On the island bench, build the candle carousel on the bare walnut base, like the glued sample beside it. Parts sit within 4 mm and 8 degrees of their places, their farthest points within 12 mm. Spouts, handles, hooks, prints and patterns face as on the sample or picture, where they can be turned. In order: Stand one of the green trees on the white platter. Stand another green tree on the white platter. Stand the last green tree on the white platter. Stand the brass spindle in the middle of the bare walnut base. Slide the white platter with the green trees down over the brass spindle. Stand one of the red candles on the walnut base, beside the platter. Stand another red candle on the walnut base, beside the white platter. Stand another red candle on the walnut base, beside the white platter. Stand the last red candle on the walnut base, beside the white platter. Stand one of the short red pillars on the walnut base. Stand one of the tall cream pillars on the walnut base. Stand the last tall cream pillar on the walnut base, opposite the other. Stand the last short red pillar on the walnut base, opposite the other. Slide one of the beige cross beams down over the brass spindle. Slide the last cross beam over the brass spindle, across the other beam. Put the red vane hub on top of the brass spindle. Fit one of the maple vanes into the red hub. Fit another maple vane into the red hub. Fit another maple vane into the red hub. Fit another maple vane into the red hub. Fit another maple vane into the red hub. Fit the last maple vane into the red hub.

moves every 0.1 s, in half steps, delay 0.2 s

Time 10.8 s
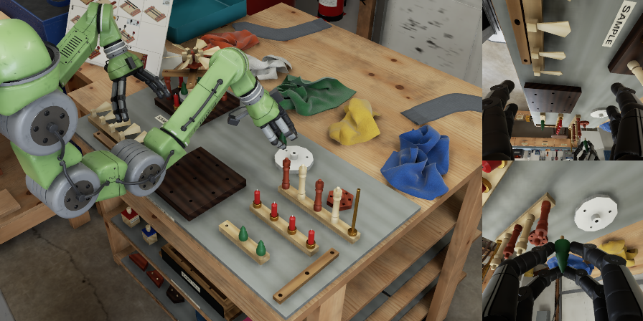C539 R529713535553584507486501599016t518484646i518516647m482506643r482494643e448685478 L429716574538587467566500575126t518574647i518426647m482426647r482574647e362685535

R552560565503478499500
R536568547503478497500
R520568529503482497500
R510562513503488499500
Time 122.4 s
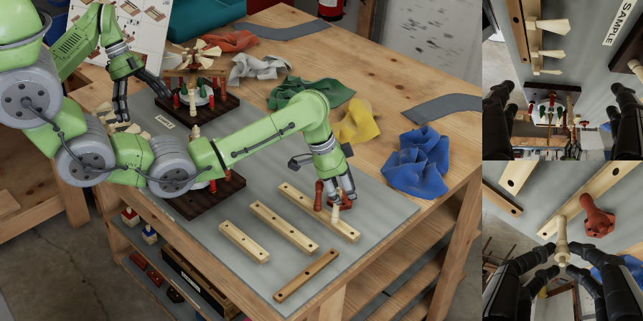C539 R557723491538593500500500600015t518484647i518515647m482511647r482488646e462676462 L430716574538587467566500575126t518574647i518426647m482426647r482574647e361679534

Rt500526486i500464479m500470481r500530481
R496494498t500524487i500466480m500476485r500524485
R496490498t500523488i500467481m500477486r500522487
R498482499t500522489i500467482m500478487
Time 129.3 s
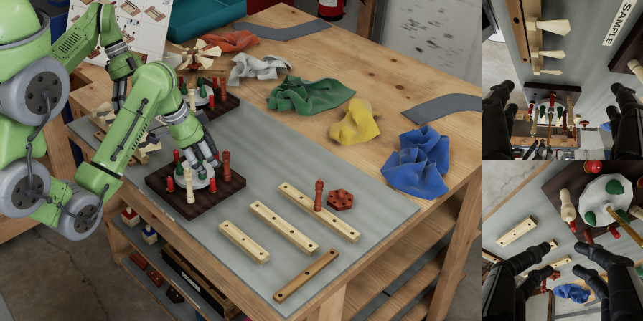C539 R481710507537592510481497598031t519477647i518524647m482522646r482478646e417688446 L430716574538587467566500575126t518574647i518426647m482426647r482574647e362679534

R615498487498506499500
R615500487
R614502489501506498500
R614506489499506497500
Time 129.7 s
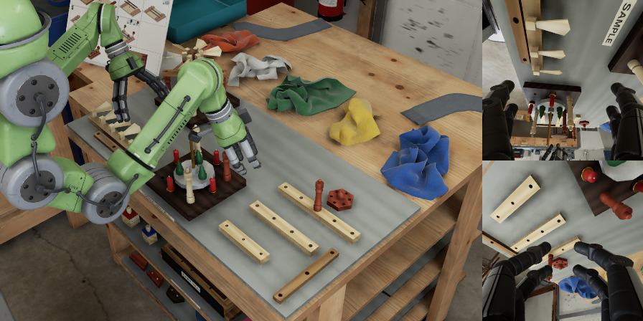C539 R504709505537593507485498599030t519477647i518523647m482522646r482477646e430686455 L430716574538587467566500575126t518574647i518426647m482426647r482574647e361679534

R612508488498504499500
R605512489498504499500
R595518492501506498500
R578526493501504498500
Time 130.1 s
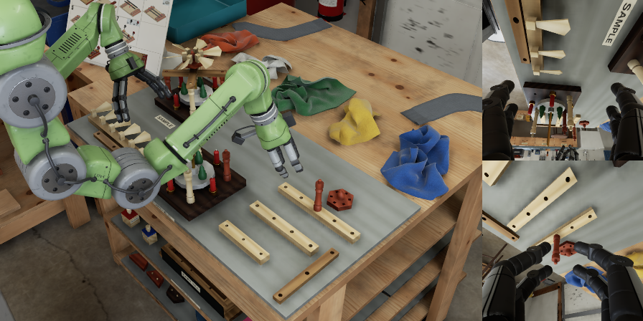C539 R531711503537593505488500599030t519477647i518523647m482522646r482477646e449681463 L430716574538587467566500575126t518574647i518426647m482426647r482574647e361679534

R557534495501502498500
R531538498499502497500
R511538500
R499534502501500498500
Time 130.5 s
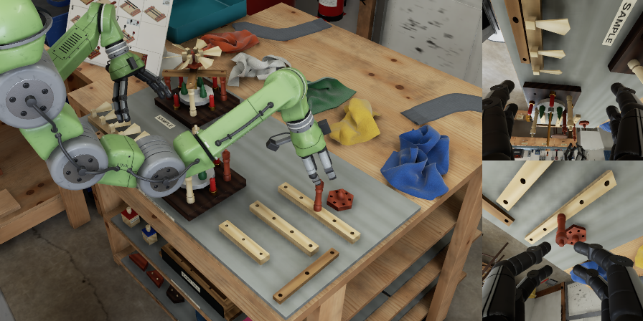C539 R547717502537593503491500600030t519477647i518523647m482522646r482477646e458678464 L430716574538587467566500575126t518574647i518426647m482426647r482574647e361679534

R496528500
R496520498
R498514499
R498508499
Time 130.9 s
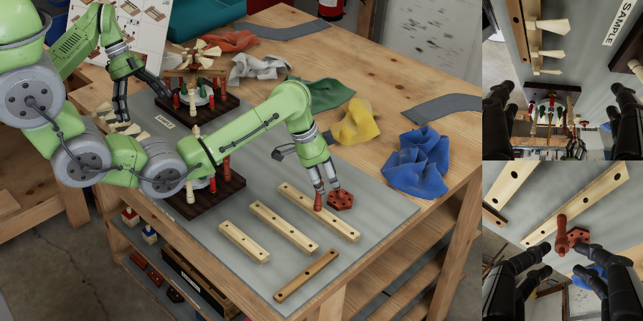C539 R547724502537593503492500600030t519477647i518523647m482522646r482477646e457680464 L430716574538587467566500575126t518574647i518426647m482426647r482574647e361679534

hold
hold
hold
hold
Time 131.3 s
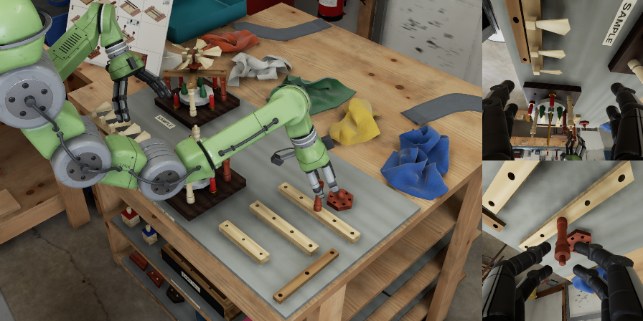C539 R548726502537593503492500600030t519477647i518523647m482522646r482477646e456680464 L430716574538587467566500575126t518574647i518426647m482426647r482574647e361679534

hold
R497498501
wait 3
Rt500506499i500495500m500496500r500504500
R497500497
Rt500506499i500495500m500496500r500504500
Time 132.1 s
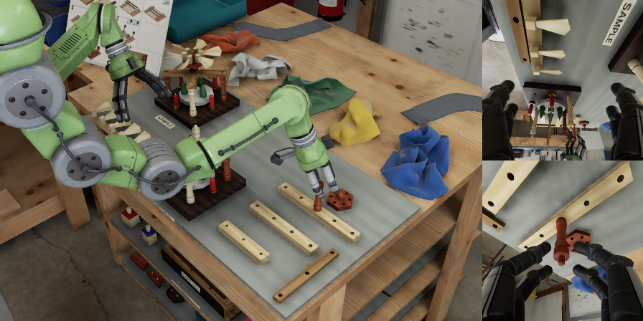C539 R547726502537593503491500600030t519477647i518523647m482522646r482477646e456680464 L430716574538587467566500575126t518574647i518426647m482426647r482574647e361679534

Rt500505500i500495500m500496500r500504500
Ri500495500m500496500r500504500
Rt500504500i500495500m500496500r500504500
Rt500502500i500495500m500496500r500504500
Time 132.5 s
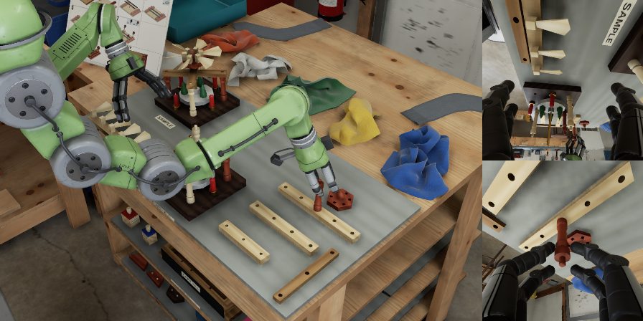C539 R547726502537593503491500600018t519484646i518518647m482518646r482481646e456680464 L430716574538587467566500575126t518574647i518426647m482426647r482574647e361679534

Rt499500500i500500499m500496500r500504500
Ri500500499m500496500r500504500
Rm500496500r500504500
Rt500505498i500492498m500494498r500505498
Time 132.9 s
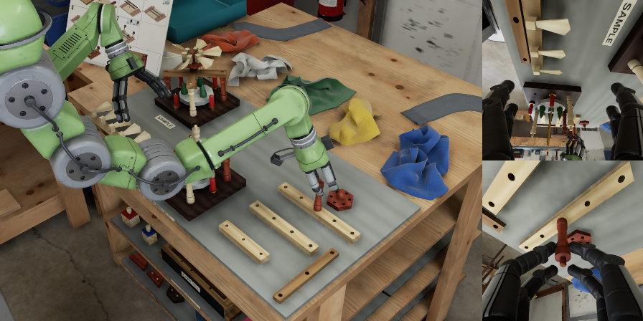C539 R547726502537593503491500600014t519485647i518515647m482514646r482486646e456680464 L430716574538587467566500575126t518574647i518426647m482426647r482574647e361679534

Rt501515494i500478491m500481491r500518491
Rt501524488i500466482m500471482r500529482
Rt500525486i500466480m500473482r500528482
Rt500524487i500467481m500475484r500525485
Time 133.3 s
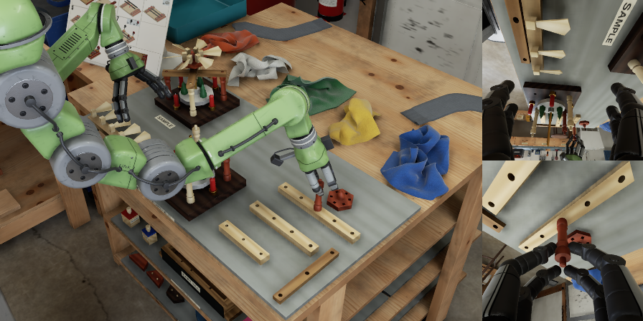C539 R547726502537593503491500600012t518486646i518514646m482506644r482492644e456680464 L430716574538587467566500575126t518574647i518426647m482426647r482574647e361679534

Rt500523488i500468482m500477486r500524486
R498494499t500522489
R498486499i500468483r500523487
R498480499t500521489i500469483m500478487
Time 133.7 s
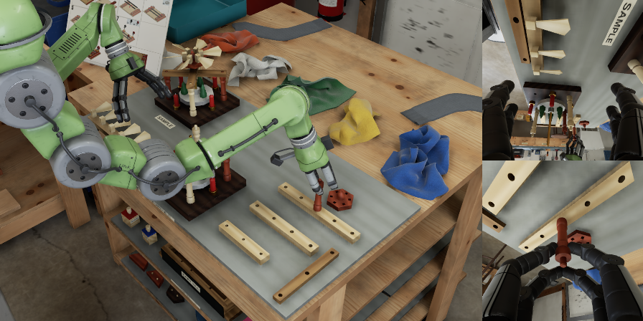C539 R547726502537593503491500600010t519488646i518514646m482504643r482494643e456680464 L430716574538587467566500575126t518574647i518426647m482426647r482574647e361679534

R498472499
R496454498
R493432501500498500500
R483410504500496500500t500521490r500522488
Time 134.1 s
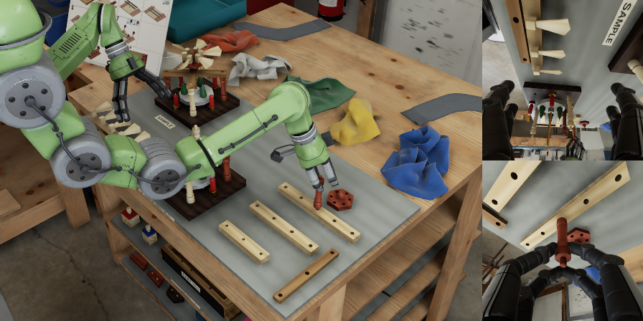C539 R547722502537593503491500600010t519488646i518514646m482504643r482494643e457679464 L430716574538587467566500575126t518574647i518426647m482426647r482574647e361679534

R471394507500494500500
R452392514500490500500
R435398519499488502500i501470484m500479488
R417412525499488502500
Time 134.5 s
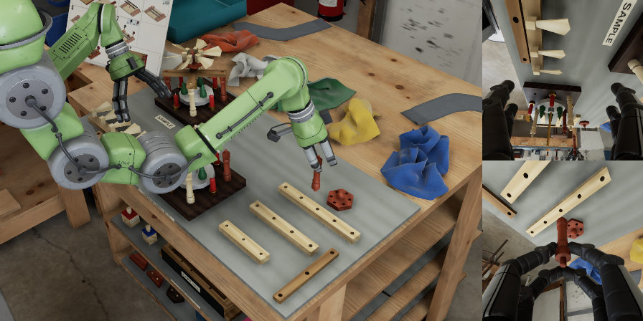C539 R543702503538592505488500599010t519488646i518513646m482504643r482494643e457674465 L430716574538587467566500575126t518574647i518426647m482426647r482574647e361679534

R405426528499490502500t500520490i501471484m500480488r500521488
R394442532499490502500i501471485r500520489
R389454534499488502500t500519491i501471485m500480489
R384468534499488502500i501472485
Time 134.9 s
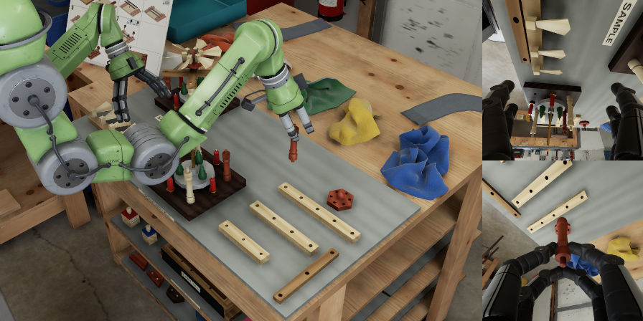C539 R529687507537592508481500598010t519488646i518514646m482505643r482495643e452672467 L430716574538587467566500575126t518574647i518426647m482426647r482574647e361679534

R382478535499488502500
R379488536499488502500
R379498536499488502500i501472486m500481489r500519489
R382508535499490502500i501472486
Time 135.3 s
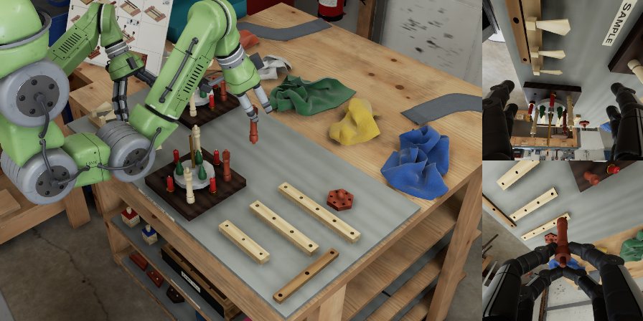C539 R506679514537592511473500596010t519488646i518513646m482505644r482495643e439670466 L430716574538587467566500575126t518574647i518426647m482426647r482574647e361679534

R382518535499490502500i501472486
R383530534499488502500i501472486
R387540533499488502500i501472486r500519490
R392554531499488502500i502472486
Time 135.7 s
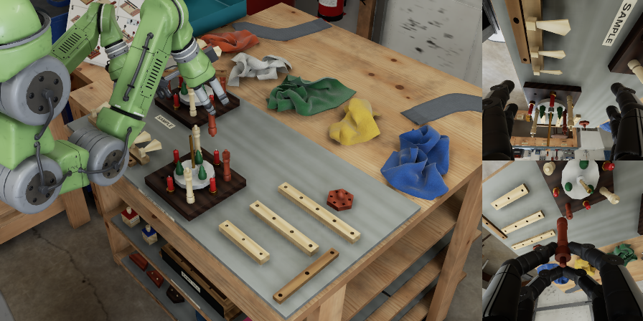C539 R478681523536592514465500594010t519488646i518514646m482505644r482495643e425672462 L430716574538587467566500575126t518574647i518426647m482426647r482574647e362679534

R402568529499488502500t500518491i502472486
R418584523499488502500i502473486
R434592517501488503500i502473486
R454594510502490501500i502473486
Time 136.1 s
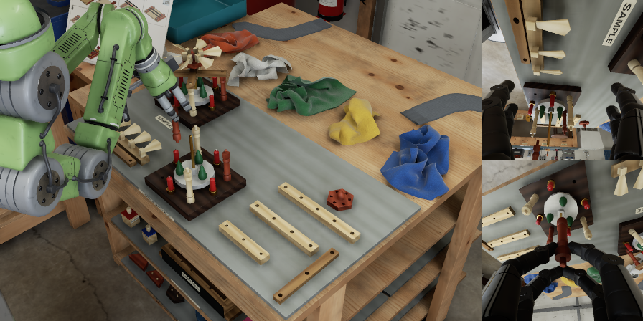C539 R457693529534593516457501590010t519488646i518514646m482505644r482495644e418682459 L430716574538587467566500575126t518574647i518426647m482426647r482574647e362679534

R473586506502492501500i502472485
R487572501500494500500i502472485
R492558499499496502500i502472485
R496540498i502472485
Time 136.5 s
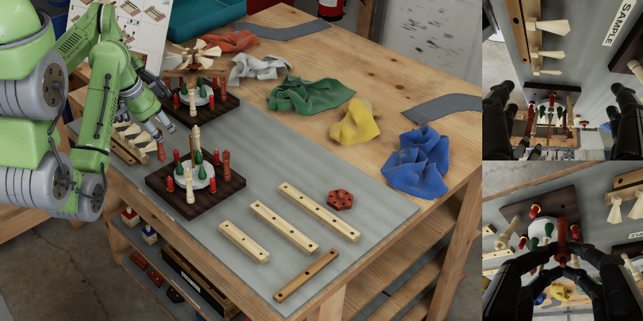C539 R449712532533593518451500587010t519488646i518514646m482505644r482495644e416692453 L430716574538587467566500575126t518574647i518426647m482426647r482574647e362679534

R499526497i502472485
Ri502472485
Ri502472485e495466481
Ri502472485e496466483
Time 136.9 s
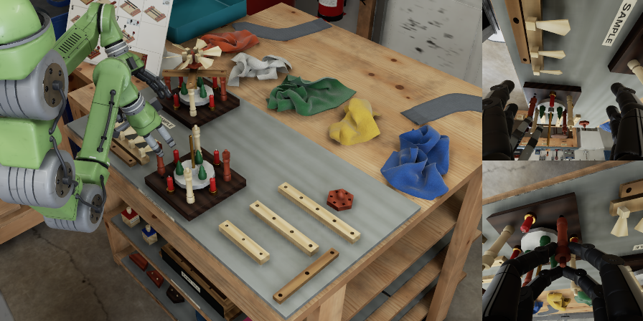C539 R448719532533593518450501587010t519488646i518513646m482505644r482495644e416693452 L430716574538587467566500575126t518574647i518426647m482426647r482574647e362679534

Ri502472485e496466483
Ri502472485e496466483
Ri502472485e496466483
R501500498i502472485
R502500496i503472485
Ri503472485e497466481
Ri503472485
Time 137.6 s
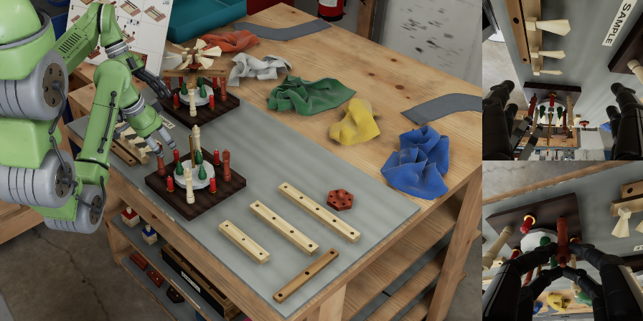C539 R448720532532593518450500587010t519488646i518513646m482505644r482495644e416694451 L430716574538587467566500575126t518574647i518426647m482426647r482574647e362679534

Ri503472485e496466483
Ri503472485e496466483
Ri503472485
Rt499518491i503472485
R499500497503500499500i503472485
R497502497503500497500i503472485
R495504496i503472485
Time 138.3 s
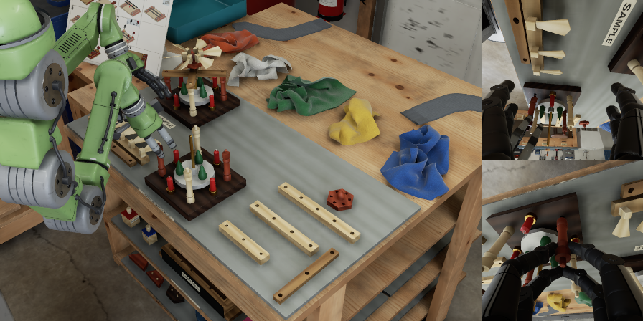C539 R449720532532593518450500587010t518488646i518513646m482505644r482495644e416694451 L430716574538587467566500575126t518574647i518426647m482426647r482574647e362679534

R497508497i503472485
R499510497i503472485
R499510497i503472485
R499510497i503472485r500519489
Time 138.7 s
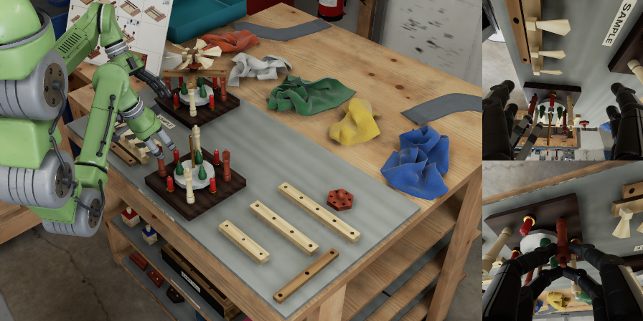C539 R448721532534592520450500587010t517488646i518513646m482505644r482495644e415694450 L430716574538587467566500575126t518574647i518426647m482426647r482574647e362679534

R499514497i503472485
R501518498500500500500t501519492i503471485m500480489r500520489
R502522496t501519491i503471484m500479488r500520488
R501526494t502520490m500479487r500521487
